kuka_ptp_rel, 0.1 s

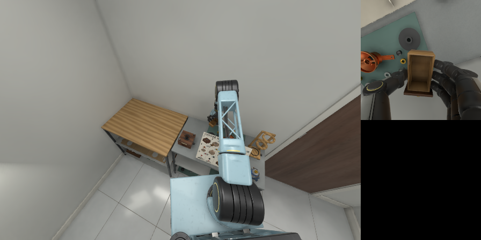R joints 10 73 -11 71 14 36 -62, 821 -244 160, 0 -4 -100, 80 60 -3, 52, tips 0 -41 176, 30 35 178, 0 35 178, -30 34 178. Torso joints 859. Base. Camera 16 196 1186, 64 -5 -77, -8 -100 0

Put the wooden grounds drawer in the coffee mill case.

PTP_REL {A1 -1.88, A2 -1.15, A3 -0.88, A4 2.76, A5 2.16, A6 -0.95, A7 5.70}
GRIP(37.3)
SET_base({forward -0.1, left 0.0, turn_left 0.04})
